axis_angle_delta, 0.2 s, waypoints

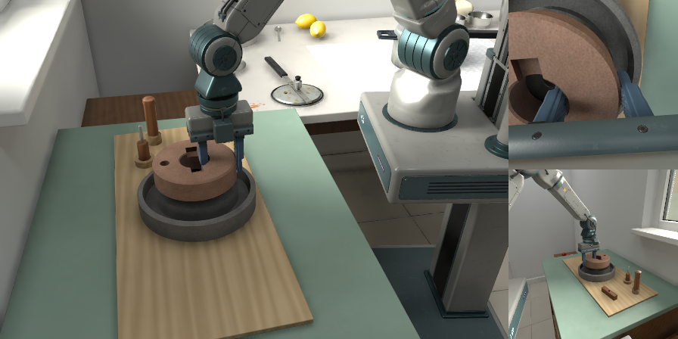R 500 238 87, -1 0 -100, -97 -24 1, 51. Camera 451 1011 602, -1 -83 -56, -100 2 0

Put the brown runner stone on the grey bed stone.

position: 0.0 0.1 -0.2; rotation: -0.05 -1.00 -0.01 1.4; gripper: 4.1
